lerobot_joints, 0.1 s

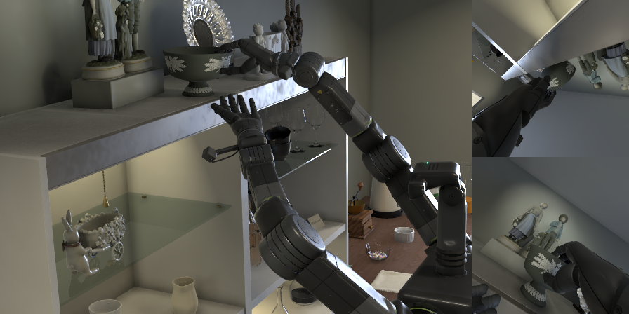R joints 140 9 -82 30 -107 44 -157, 606 -114 1758, 88 15 -45, 44 7 89, 12, tips 16 39 123, 21 75 125, 4 58 125, -12 64 121, -27 81 109. L joints 141 28 -106 82 -39 -20 -10, 498 26 1743, 19 -23 95, -61 73 30, 30, tips 55 -104 74, 27 -143 97, 5 -154 102, -17 -145 98, -40 -123 85. Torso joints 384. Camera -377 1616 2008, 47 -85 -24, -88 -47 -4
{"right_j1.pos": 140.2, "right_j2.pos": 9.1, "right_j3.pos": -81.9, "right_j4.pos": 30.4, "right_j5.pos": -107.3, "right_j6.pos": 43.8, "right_j7.pos": -157.5, "right_grip.pos": 13, "right_thumb_x.pos": 16.2, "right_thumb_y.pos": 39.3, "right_thumb_z.pos": 123.0, "right_index_x.pos": 20.7, "right_index_y.pos": 75.2, "right_index_z.pos": 124.7, "right_middle_x.pos": 4.1, "right_middle_y.pos": 57.9, "right_middle_z.pos": 124.6, "right_ring_x.pos": -12.3, "right_ring_y.pos": 64.0, "right_ring_z.pos": 121.0, "right_little_x.pos": -27.4, "right_little_y.pos": 80.9, "right_little_z.pos": 108.9, "left_j1.pos": 141.4, "left_j2.pos": 28.1, "left_j3.pos": -106.2, "left_j4.pos": 82.3, "left_j5.pos": -38.6, "left_j6.pos": -20.1, "left_j7.pos": -9.9, "left_grip.pos": 31, "left_thumb_x.pos": 55.5, "left_thumb_y.pos": -103.8, "left_thumb_z.pos": 74.2, "left_index_x.pos": 26.9, "left_index_y.pos": -143.2, "left_index_z.pos": 96.9, "left_middle_x.pos": 4.7, "left_middle_y.pos": -153.7, "left_middle_z.pos": 101.7, "left_ring_x.pos": -17.3, "left_ring_y.pos": -144.7, "left_ring_z.pos": 97.8, "left_little_x.pos": -39.7, "left_little_y.pos": -123.1, "left_little_z.pos": 84.9, "t1.pos": 384.4}

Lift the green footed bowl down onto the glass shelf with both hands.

{"right_j1.pos": 142.7, "right_j2.pos": 9.7, "right_j3.pos": -81.0, "right_j4.pos": 30.9, "right_j5.pos": -104.9, "right_j6.pos": 49.8, "right_j7.pos": -159.5, "right_grip.pos": 0, "right_thumb_x.pos": 15.2, "right_thumb_y.pos": 44.3, "right_thumb_z.pos": 121.0, "right_index_x.pos": 20.7, "right_index_y.pos": 71.1, "right_index_z.pos": 124.7, "right_middle_x.pos": 4.1, "right_middle_y.pos": 54.9, "right_middle_z.pos": 123.6, "right_ring_x.pos": -12.4, "right_ring_y.pos": 63.7, "right_ring_z.pos": 120.9, "right_little_x.pos": -27.4, "right_little_y.pos": 78.9, "right_little_z.pos": 108.9, "left_j1.pos": 141.8, "left_j2.pos": 28.2, "left_j3.pos": -106.5, "left_j4.pos": 82.6, "left_j5.pos": -38.2, "left_j6.pos": -20.3, "left_j7.pos": -10.1, "left_grip.pos": 31, "left_thumb_x.pos": 55.5, "left_thumb_y.pos": -103.8, "left_thumb_z.pos": 74.2, "left_index_x.pos": 26.5, "left_index_y.pos": -142.7, "left_index_z.pos": 97.3, "left_middle_x.pos": 4.8, "left_middle_y.pos": -153.1, "left_middle_z.pos": 102.4, "left_ring_x.pos": -17.2, "left_ring_y.pos": -144.7, "left_ring_z.pos": 97.9, "left_little_x.pos": -39.6, "left_little_y.pos": -122.6, "left_little_z.pos": 85.2, "t1.pos": 384.4}
